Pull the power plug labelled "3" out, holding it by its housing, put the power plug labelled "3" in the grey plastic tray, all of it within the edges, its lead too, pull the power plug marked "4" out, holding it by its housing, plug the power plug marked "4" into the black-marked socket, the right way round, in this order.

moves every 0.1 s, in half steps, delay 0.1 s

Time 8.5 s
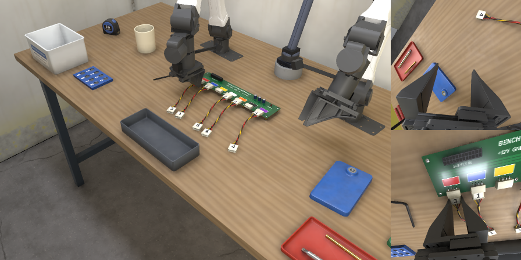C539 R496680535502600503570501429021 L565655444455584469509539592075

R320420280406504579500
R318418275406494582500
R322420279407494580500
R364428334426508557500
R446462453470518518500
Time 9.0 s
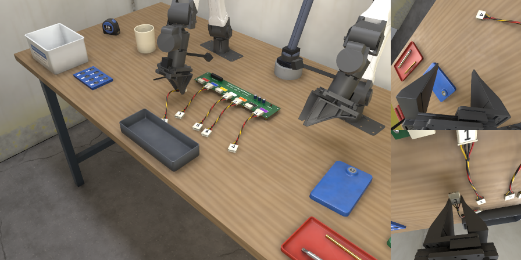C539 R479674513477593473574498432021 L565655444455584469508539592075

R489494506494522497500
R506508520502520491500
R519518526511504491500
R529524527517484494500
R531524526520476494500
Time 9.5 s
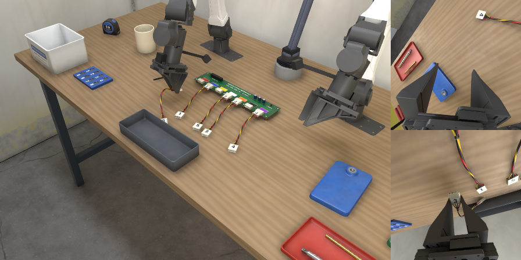C539 R479674514477594473567495426021 L565655444455584469509539592075

R532524524518476492500
R522516526512494490500
R514506526507512490500
R514506523505520488500
R514506523505520488500
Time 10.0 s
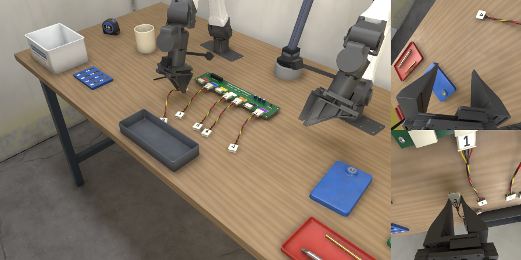C539 R483676519484597480571497429021 L565655443455584469508539592075

R513506518507504493500
R517510511510484495500
R516510509511476497500
R517510511511478497500
R512502514507494495500
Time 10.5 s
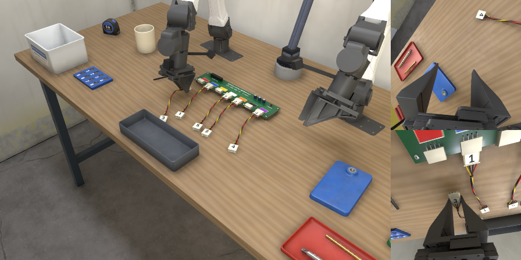C539 R486678523489598487574499432021 L565655444455584469509539592075

R508498515503512494500
R506498514501522493500
R505498513500522494500
R504498504500504497500
R507500498503486500500
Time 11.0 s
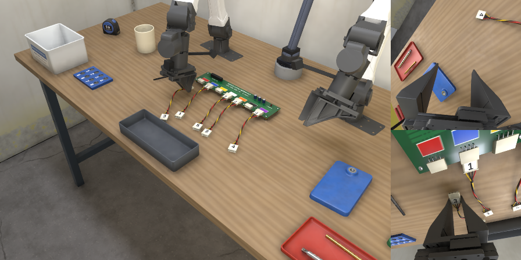C539 R488679525492599489568498427021 L565655444455584469509539592075

R504500496503478500500
R503500494501478501500
R500498497500496500500
R496496502499512499500
R496496502499514499500
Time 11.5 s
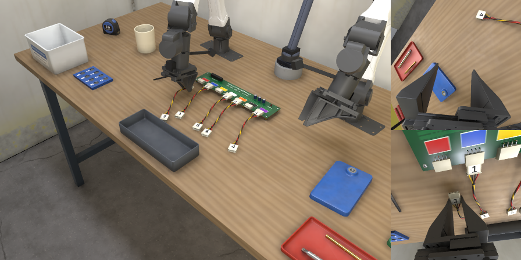C539 R488679525492599490574499433021 L565655444455584469508539592075

hold
R499496501
hold
R499492501499500501500 L499500501500502500500
R495472493497492506500 L492500512497516494500
R494446486498484511500 L487500523494530492500
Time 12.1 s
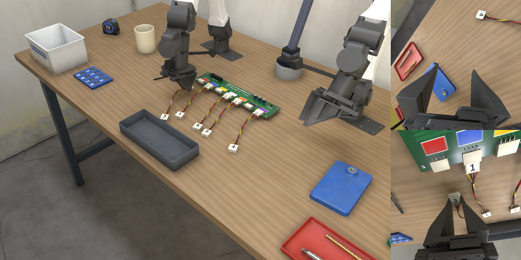C539 R488678525492599490572499430021 L565655444455584469510539591075

R491418478498476517500 L483500530491540489500
R489402471497470521500 L482498532491542489500
R484404467498466520500 L481498529490542488500
R482420464501466520500 L483500528490540488496
R477436460502466521500 L486502527488538486500
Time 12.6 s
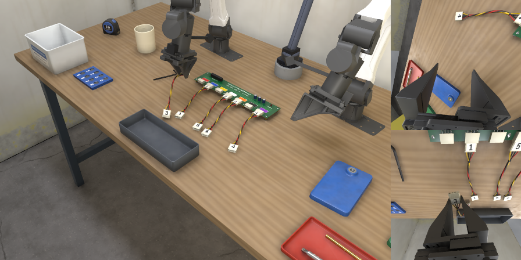C539 R484658519480597486586511450021 L561656452456587478545543578071

R476452456502466521500 L486502527488538486496
R474468449501466520500 L486502527490538488500
R474478443501466520500 L484504529491540486496
R472486439499466521500 L486504527491540486500
R468490435499466521500 L486504527490540488496
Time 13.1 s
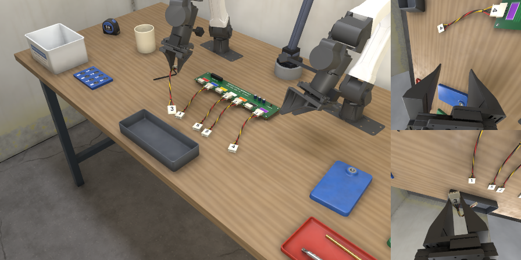C539 R479650508470593480593525473021 L558657458459590485570542558063

R467494432499466521500 L486504527490538488500
R466496428498464523500 L484506529490540488497
R467500429498466523500 L486506527490540488500
R466500425498466523500 L486506527490540488496
R466500425498466523500 L484506529490538488500
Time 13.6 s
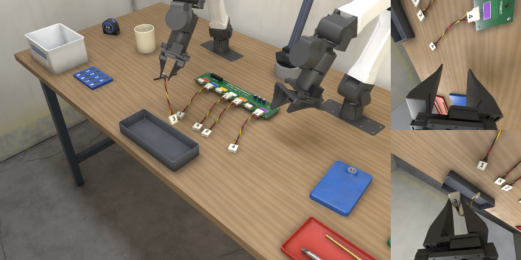C539 R471649492461587469591541501021 L555659466464593491589537527052

R466500428499466521500 L484508529488538486496
R463500428498466520500 L484510529489540485500
R459500430495466520500 L486510527491540486496
R462502429497466519500 L486510527490540488500
R463504431498468520500 L486510527490540488496
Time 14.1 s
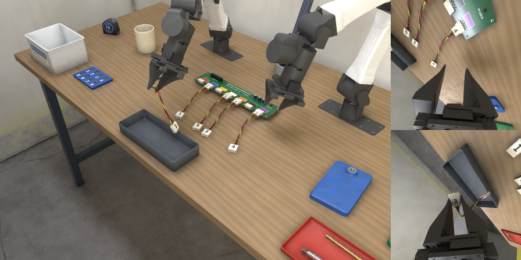C539 R462649476458580457579555526021 L551662473472596494596528494044

R466502439498472517500 L486510527490538488500
R471502454498478514500 L486512527491538486500
R479502470 L486512527491540486500
L485512525491536489500
R494504489 L491506516493524493500
